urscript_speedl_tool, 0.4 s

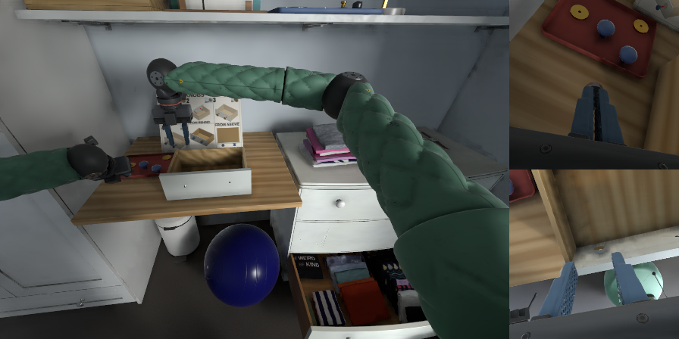R -257 321 618, 0 100 0, 99 0 12, 40. L -457 420 567, -18 69 70, 94 -8 32, 4. Base. Camera 534, 0 58 82, 100 -1 0

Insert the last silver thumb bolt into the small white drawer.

speedl(in_tool([0.001, 0.000, -0.001, 0.00, 0.00, 0.00]), a=5) # right
rq_move(161) # right
speedl(in_tool([-0.028, 0.127, -0.139, -0.06, 0.68, 0.14]), a=5) # left
rq_move(254) # left
set_base([0.000, 0.000, 0.000])
